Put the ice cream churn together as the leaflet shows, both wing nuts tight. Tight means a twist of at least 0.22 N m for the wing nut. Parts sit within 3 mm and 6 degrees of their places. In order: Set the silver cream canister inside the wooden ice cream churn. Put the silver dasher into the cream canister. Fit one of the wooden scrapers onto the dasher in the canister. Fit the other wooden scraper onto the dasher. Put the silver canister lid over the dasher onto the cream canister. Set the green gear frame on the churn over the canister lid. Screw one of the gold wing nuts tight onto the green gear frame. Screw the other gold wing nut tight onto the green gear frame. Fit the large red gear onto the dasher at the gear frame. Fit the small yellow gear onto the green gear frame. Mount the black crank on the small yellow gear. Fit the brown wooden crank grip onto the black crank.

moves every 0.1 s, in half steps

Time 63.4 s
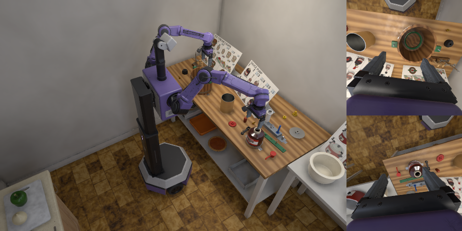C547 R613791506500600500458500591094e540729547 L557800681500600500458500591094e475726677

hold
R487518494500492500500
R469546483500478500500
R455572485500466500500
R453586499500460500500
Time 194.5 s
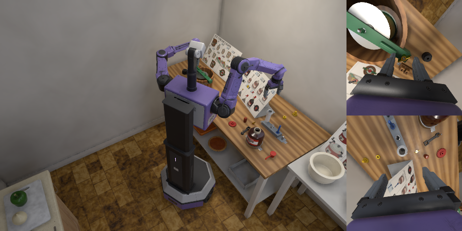C547 R667813589500600500403500475094e593726564 L537835723500600500413500550047e467779676

L500498500500356500500e501480496
L500498500500356500500
L500500500499356498500e503478497
L500500500500356500500
L500500500500358500500e502476493
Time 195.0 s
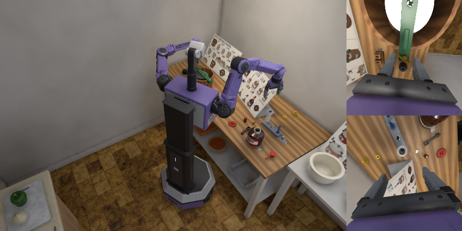C547 R667813589500600500403500475094e593726564 L537835723500600500414500450047e468774675

L500498500500382500500
L500498500500426500500
hold
hold
L500500500500500500460
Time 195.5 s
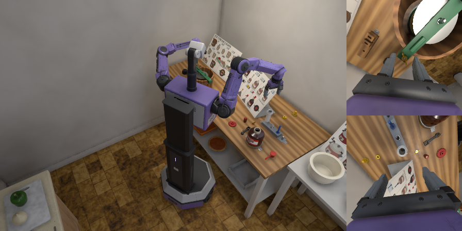C547 R667813589500600500403500475094e593726564 L537834723500600500451499413047e469771675

L500500500500500500460
L499500498500500500462
hold
L500500500
hold
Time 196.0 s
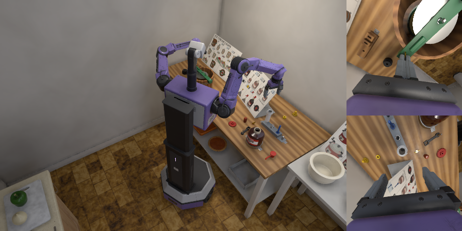C547 R667813589500600500403500475094e593726564 L537834723500600500451499413003e469771675

L500500500500526500500
L500500500500570500500e492518503
L500500500500610500500
L500500500500634500500e491530505
L500500500500640500500
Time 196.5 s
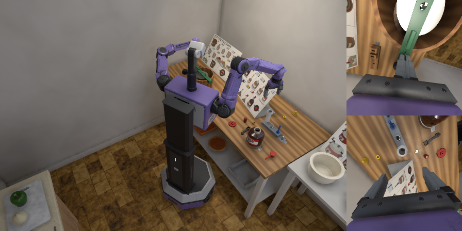C547 R667813589500600500403500475094e593726564 L537834723499600500415499448003e468774675

L500500500500644500500
L500500500500644500500e495528504
L499500498500644500500
L499500498500644500500
L499500498500644500500e497526503
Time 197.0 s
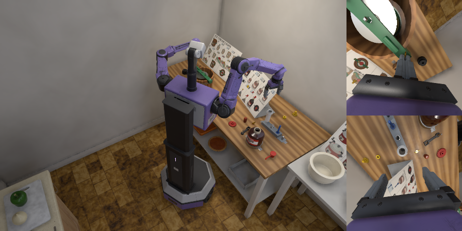C547 R667813589500600500403500475094e593726564 L537835723500600500412500547003e467779676

L497500499500644500500
L497500499500642500500
L497498499500642500500e499526503
L498498501500644500500
L498498501500644500500
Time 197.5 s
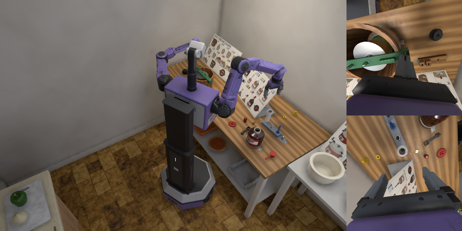C547 R667813589500600500403500475094e593726564 L537835723500600500496500600003e467784677

L498498501500644500500e503522501
L498498501500642500500
L498498501500642500500
Re499500498 L498498501500644500500e502522499
L498498501500644500500
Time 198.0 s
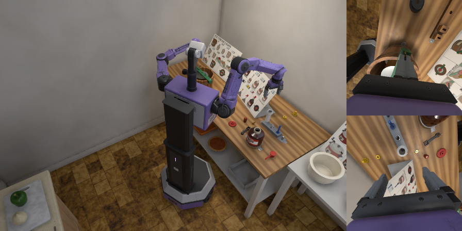C547 R667813589500600500403500475094e593726564 L537835723500600500584501554003e468788677

L498498501500644500500e504528499
L499498503500644500500
L499498503499644498500
L499498503499644498500e504522499
L499498503499644498500
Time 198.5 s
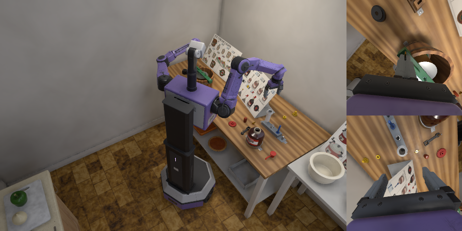C547 R667813589500600500403500475094e593726564 L537835723500600500589500455003e468793677

L501498502500642500500e508526497
L501498502500642500500
L501498502502644499500e510524499
L500498500502620499500
L500498500500574500500
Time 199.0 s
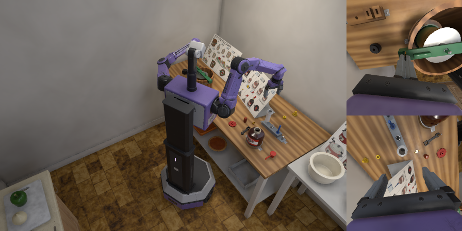C547 R667813589500600500403500475094e593726564 L537835723500600500508500400003e470798676

L500498500500532500500
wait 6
L500496500
hold
hold
L500496500500500500540
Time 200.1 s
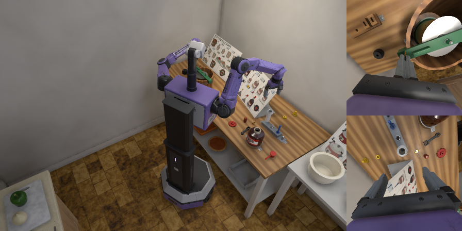C547 R667813589500600500403500475094e593726564 L537835723500600500494500400003e470798676

L500496500500500500540
L500496500500500500539
hold
hold
hold
L500502500500476500500
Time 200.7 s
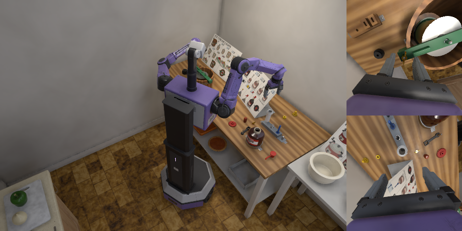C547 R667813589500600500403500475094e593726564 L537834723500600500495500400048e470798676

L500500500500432500500e498494501
L500500500500390500500
L500500500500366500500
L500500500500358500500e492482501
L500500500502358499500
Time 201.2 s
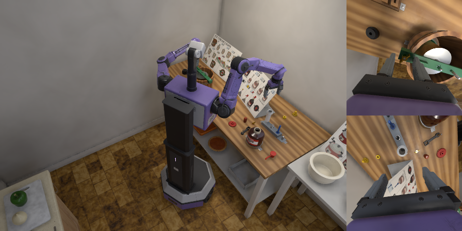C547 R667813589500600500403500475094e593726564 L537834723500600500569500428048e469795677

L499500498500358500500
L497500499500356500500e492480501
L498498501500356500500
L500500500500356500500
L500498500500358500500e499478503
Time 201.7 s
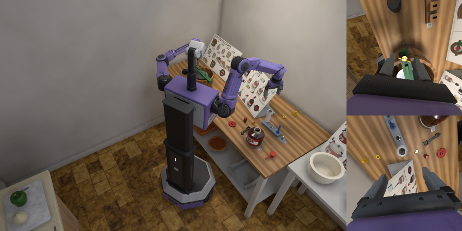C547 R667813589500600500403500475094e593725564 L537834723500600500597500523048e468790677

L500500500500356500500
L500500500500356500500
L500498500500356500500e500476500
L500498500500358500500
L500498500500358500500e502480499
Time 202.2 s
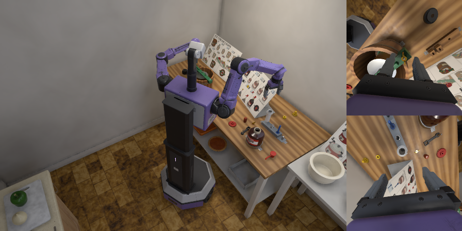C547 R667813589500600500403500475094e593726564 L537834723500600500530500596048e467786677

L500498500500356500500
L499500498500356500500e497484499
L499500498500356500500
L499500498500358500500
L500500500500358500500e501480497
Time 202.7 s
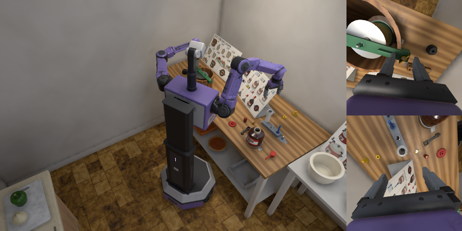C547 R667813589500600500403500475094e593726564 L537834723499600500433499574048e467781676

L500498500499356498500
L500500500499356498500
L500498500500356500500e505474496
L500500500500358500500
L500500500500358500500e505478496
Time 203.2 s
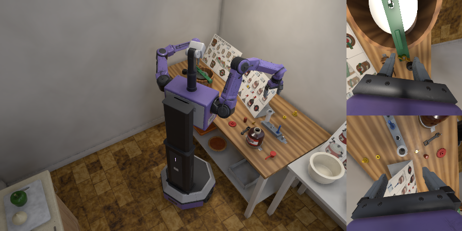C547 R667813589500600500403500475094e593726564 L537834723500600500402500479048e468776676

L500500500500356500500
L498500501500356500500e503478495
L498498501500382500500
L500498500500426500500
hold
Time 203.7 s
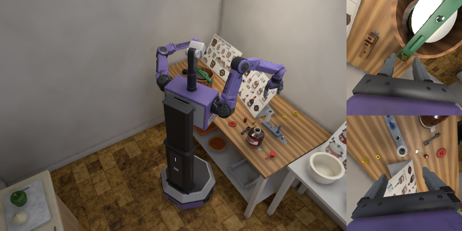C547 R667813589500600500403500475094e593726564 L537834723500600500449499414048e469771675

L500500500
L500500500500498500460
L498500501500500500460
L500500500500500500460
hold
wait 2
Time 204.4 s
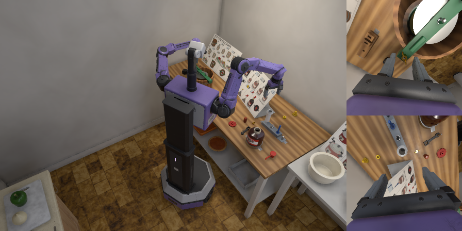C547 R667813589500600500403500475094e593726564 L537834723499600500451499413033e469771675

L500498500500500500467
L500498500
L500498500500524500500
L500498500500566500500e494514502
L500498500499606498500
